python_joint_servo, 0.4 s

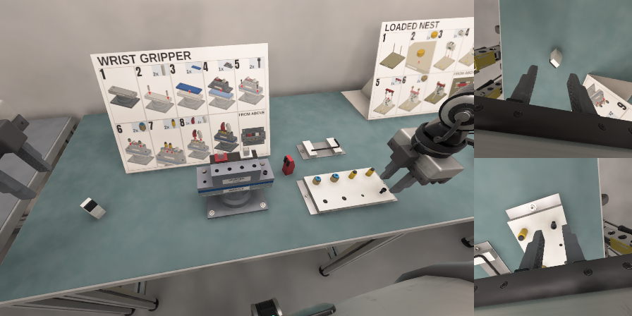R joints 76 101 -91 123 -96 76 -60, 279 -431 926, 0 0 -100, -99 13 0, 28. L joints 124 64 -121 118 -77 84 -46, 379 280 1034, 0 0 -100, 100 -9 0, 46. Torso joints 443. Base. Head -13 50. Camera 115 -18 1312, 63 -15 -76, -23 -97 0
right.servo_j([1.328, 1.762, -1.590, 2.143, -1.677, 1.335, -1.041])
right.gripper.move(0.028)
left.servo_j([2.168, 1.125, -2.116, 2.055, -1.351, 1.458, -0.806])
left.gripper.move(0.046)
torso.move(0.443)
base.move(0.000, 0.000, 0.000)
head.move(-0.231, 0.868)

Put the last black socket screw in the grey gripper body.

right.servo_j([1.284, 1.742, -1.635, 2.119, -1.711, 1.250, -1.029])
